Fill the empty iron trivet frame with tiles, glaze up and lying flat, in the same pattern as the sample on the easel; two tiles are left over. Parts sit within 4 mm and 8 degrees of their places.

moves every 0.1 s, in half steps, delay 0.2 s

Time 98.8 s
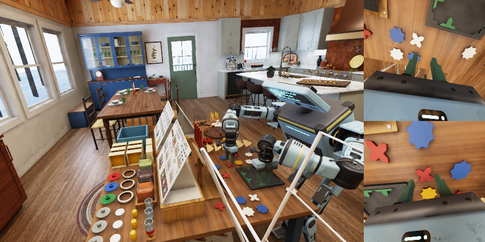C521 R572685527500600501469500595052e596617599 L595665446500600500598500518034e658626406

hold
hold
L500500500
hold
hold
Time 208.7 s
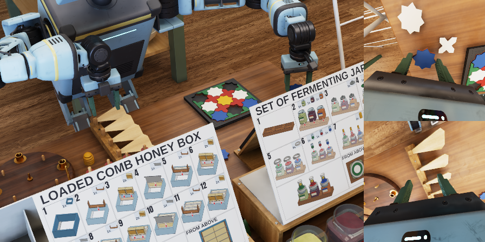C538 R425748589500600500593500537064e356686555 L579767635501600500400501491060e554711708

L394500532499520502500
L394500532500520500500
L395500531502520501500
L395502531501520503500
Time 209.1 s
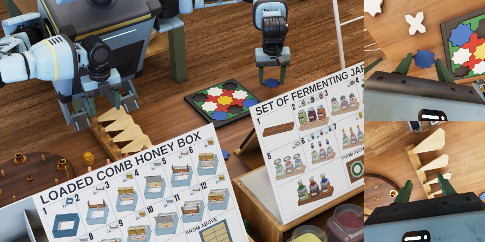C538 R425748589500600500593500537064e356686555 L557765642501600500400501505060e552711719

L399504533501518503500
L411506529501516503500
L429512522501514503500
L458520511
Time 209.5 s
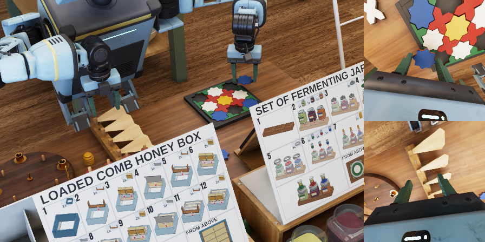C538 R425748589500600500593500537064e356686555 L535766649501600500402501519060e551711724

L482524505
L496516502
hold
hold
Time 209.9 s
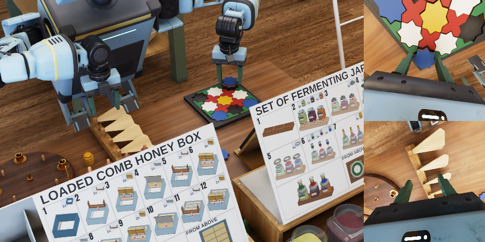C538 R425748589500600500593500537064e356686555 L525769652500600500403500525060e551712724

hold
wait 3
L499502497500502500500
L502506497
L502508497
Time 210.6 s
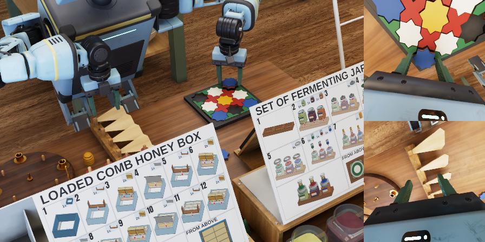C538 R425748589500600500593500537064e357686555 L525770652500600500403500525060e551712724

L501508498
L500508500
L500508500
L500506500
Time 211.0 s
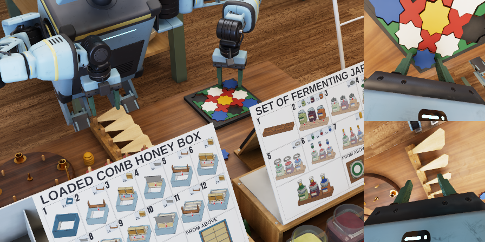C538 R425748589500600500593500537064e357686555 L525772651500600500403500526060e551713724

hold
hold
hold
L500500500498500499505
hold
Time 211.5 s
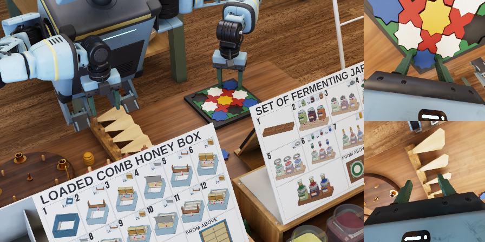C538 R425748589500600500593500537064e357686555 L525773651500600500403500526060e551713724

hold
hold
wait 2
L506484499500502500500
L514468492500502500505
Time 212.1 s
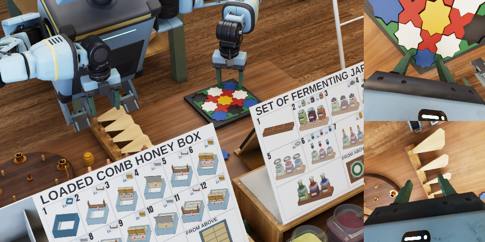C538 R425748589500600500593500537064e357686555 L525773651500600500403500526065e551713724

L542472479502506501500e506488487
L570484464502512501500
L590492455501514498500
L593500455501514498500
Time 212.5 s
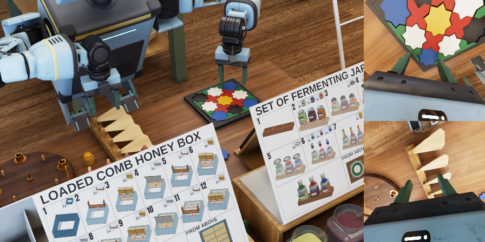C538 R425748590500600500593500537064e357686555 L529768649500600500404500529070e551712723

L594500453500514500500
L594500453500516500500
L596500454501516498500
L596502454499514497500e508496450
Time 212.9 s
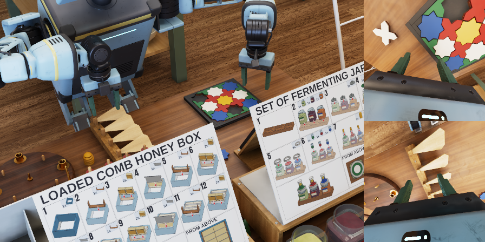C538 R425748589500600500593500537064e357686555 L549767639499600500408499539070e553711716

L594502453499514497500e507494445
L594502453501516498500e505496437
L594502453501516498500
L591500454498514499500
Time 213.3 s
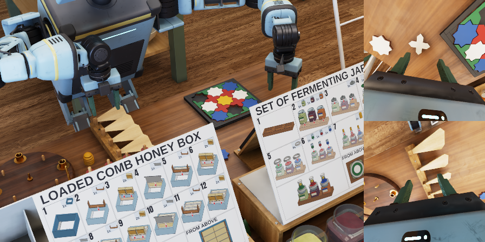C538 R425748589500600500593500537064e357686555 L569767629500600500413500549070e555711705

L578502459498512499500
L563508469501510498500
L541514481501506498500
L521516490
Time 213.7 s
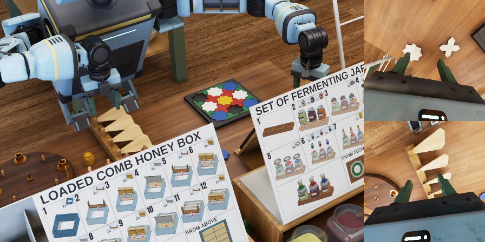C538 R425748589500600500593500537064e357686555 L589767619499600500419499558070e555711689

L508512495499502497500
L504504498
hold
hold
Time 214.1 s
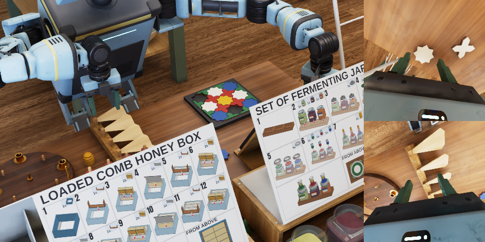C538 R425748589500600500593500537064e357686555 L594770616500600500420500561070e554713682

hold
L501518498
L501532498
L501530498
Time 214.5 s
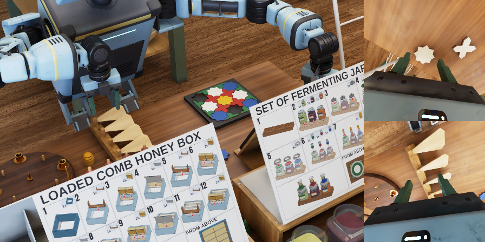C538 R425748589500600500593500537064e356686555 L595770616500600500421500561070e554713682

L501518498
L500510500
hold
hold
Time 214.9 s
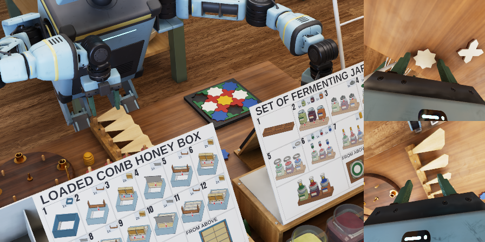C538 R425748589500600500593500537064e356686555 L595776616500600500421500561070e553715681

L500500500500500500487
hold
hold
hold
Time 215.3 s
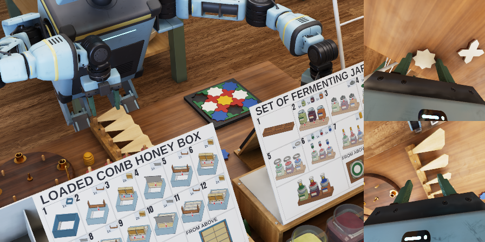C538 R425748589500600500593500537064e356686555 L595776616500600500421500561060e553715681

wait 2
L500480500
L493458500500498500500
L464448501500494500500e504474527
L428456502500488500500e508476540
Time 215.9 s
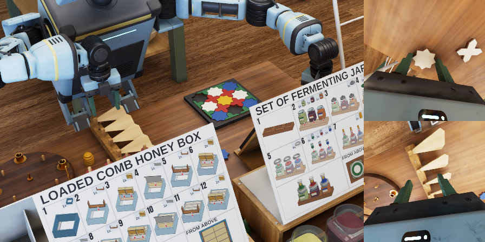C538 R425748589500600500593500537064e356686555 L595773616500600500420500561060e553715681

L405472501500484500500e505486548
L392490502499482502500e505496541
L387500502499482502500e503500533
L385502502500480500500e501500524
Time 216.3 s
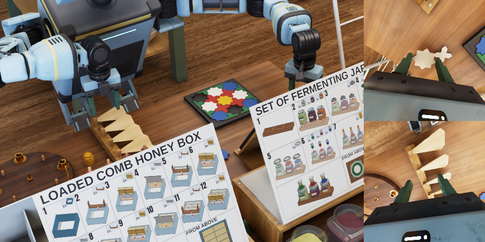C538 R425748589500600500593500537064e356686555 L578765616501600500415501553060e555710689

L385500502499480502500e500498514
L385502502501482503500
L386502501501482503500
L388502500499482502500
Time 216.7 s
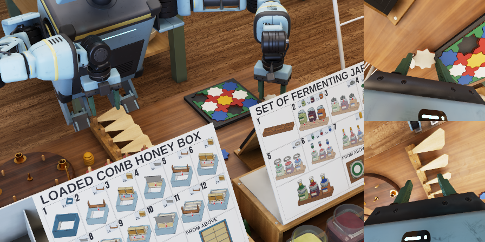C538 R425748589500600500593500537064e356686555 L554765617501600500408501540060e555710694

L402506502499484502500
L419512501499486502500
L451520499e497502482
L481524500502498501500
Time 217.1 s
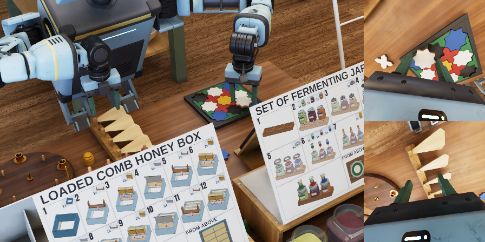C538 R425748589500600500593500537064e357686555 L531766618501600500404501528060e555711692

L496516500
hold
L500500500
hold
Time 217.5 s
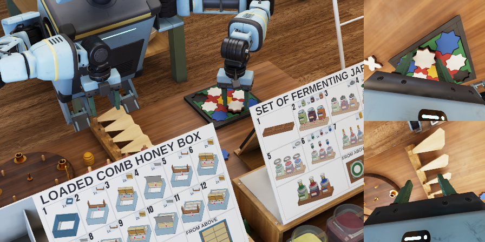C538 R425748589500600500593500537064e357685555 L527770617500600500403500526060e555712689

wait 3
L497502498
L496506495
L496508495
L498508499
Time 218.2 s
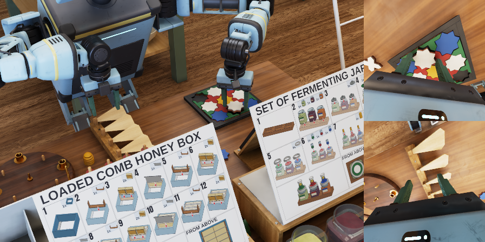C538 R425748589500600500593500537064e357685555 L527770617500600500404500526060e555712689

L500508500
L500508500
hold
hold
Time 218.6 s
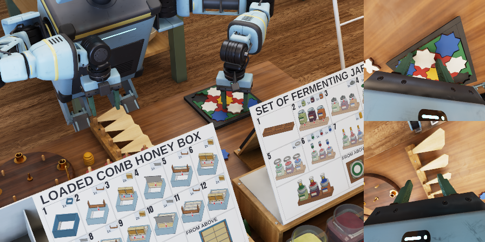C538 R425748589500600500593500537064e357685555 L526772617500600500404500526060e555713688

hold
L500500500500500500505
hold
hold
hold
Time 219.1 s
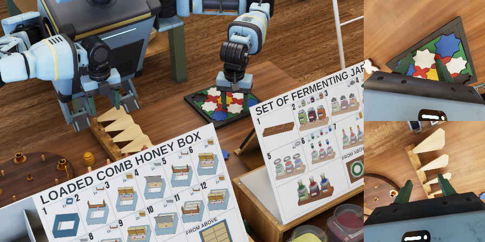C538 R425748589500600500593500537064e357685555 L526773617500600500404500526064e555713688

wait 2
L496482495500504500500
L488468485500512500505
L465472459500530500500
L444486431500546500500e484490417
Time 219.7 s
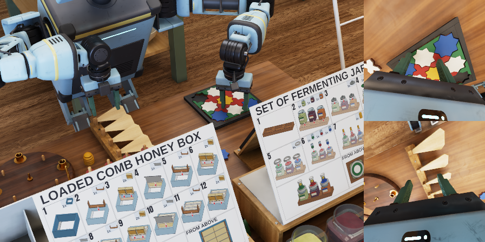C538 R425748589500600500593500537064e357685555 L526770616500600500404500529065e554712688

L435494416500556500500
L436498410500560500500
L452500403500562500500
L472502395500564500500
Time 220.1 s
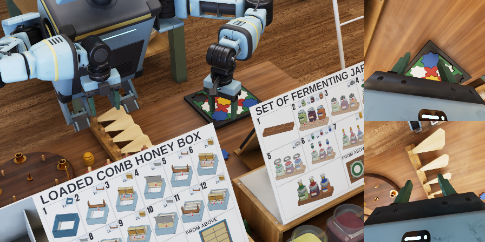C538 R425748589500600500593500537064e357686555 L514767601500600500420500560070e551711672

L494500390500562500500
L511500393500560500500e448496422
L517502406500552500500e449496435
L513506423498542499500e453502444
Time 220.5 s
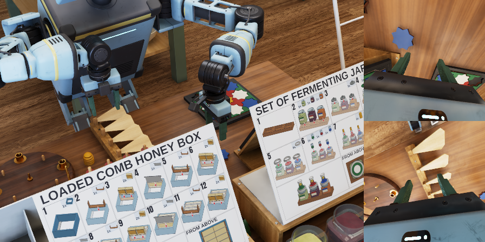C538 R425748589500600500593500537064e357686555 L509767578500600501457499590070e541712651

L509512452498526499500
L507516474498514499500
L506510490
hold
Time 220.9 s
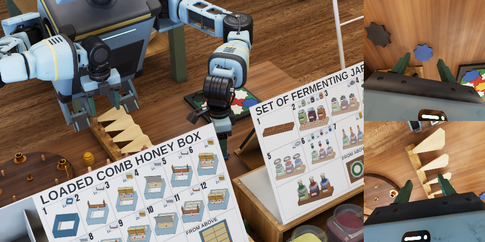C538 R425748589500600500593500537064e357686555 L511769564500600501482499598070e531712639

hold
L500502500
hold
hold
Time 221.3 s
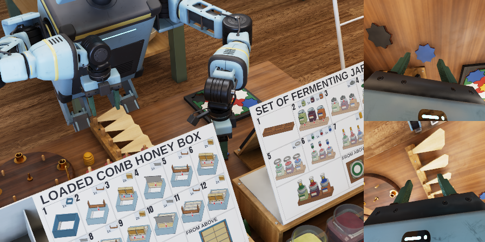C538 R425748589500600500593500537064e357686555 L512770563500600500484500599070e530713638

hold
L496516500
L493532500500498500500
L494532501
L497518501
